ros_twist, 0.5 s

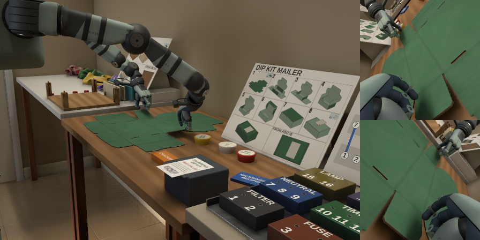R 582 -211 826, 1 3 -100, 18 98 3, 28, tips 13 12 91, 13 68 91, 5 37 62, -8 34 56. L 581 137 828, -1 -3 -100, -17 99 -3, 28, tips 13 -11 91, 13 -68 92, 5 -36 63, -9 -34 56. Base. Camera -124 -1331 1198, 51 83 -25, 85 -52 0

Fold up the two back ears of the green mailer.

right_twist: {linear: {x: 0.011, y: 0.093, z: 0.043}, angular: {x: 0.21, y: -0.06, z: -0.35}}
right_gripper: {position: 0.029}
right_thumb: {thumb_x: -0.001, thumb_y: -0.002, thumb_z: 0.001}
right_index: {index_x: 0.000, index_y: 0.000, index_z: 0.000}
right_middle: {middle_x: 0.000, middle_y: 0.000, middle_z: 0.000}
right_ring: {ring_x: 0.000, ring_y: 0.000, ring_z: 0.000}
left_twist: {linear: {x: 0.010, y: -0.093, z: 0.041}, angular: {x: -0.20, y: -0.05, z: 0.34}}
left_gripper: {position: 0.029}
left_thumb: {thumb_x: 0.000, thumb_y: 0.000, thumb_z: 0.000}
left_index: {index_x: 0.000, index_y: 0.000, index_z: 0.000}
left_middle: {middle_x: 0.000, middle_y: 0.000, middle_z: 0.000}
left_ring: {ring_x: 0.000, ring_y: 0.000, ring_z: 0.000}
cmd_vel: {linear: {x: 0.000, y: 0.000}, angular: {z: 0.000}}
